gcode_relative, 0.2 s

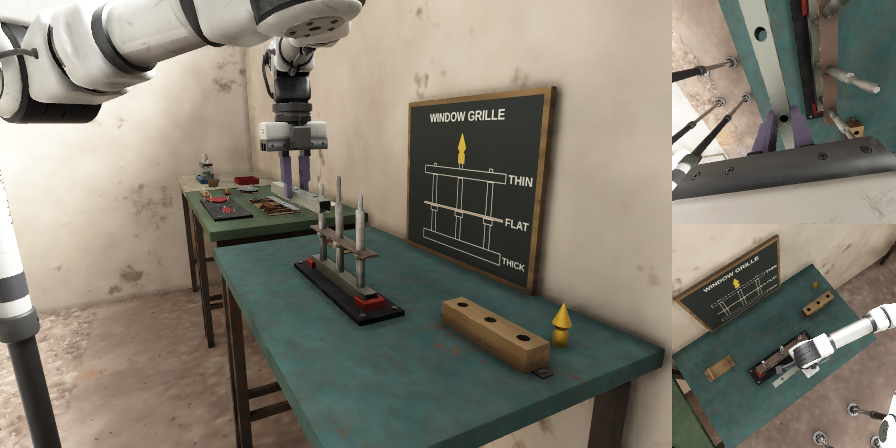R 581 76 214, 0 0 -100, 100 0 0, 20. Base. Camera 340 -611 323, 41 88 -23, 90 -43 -2

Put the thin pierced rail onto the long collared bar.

G91 G1 X25.6 Y11.5 Z31.8 A0.2 B0.0 C-0.4 S0.0
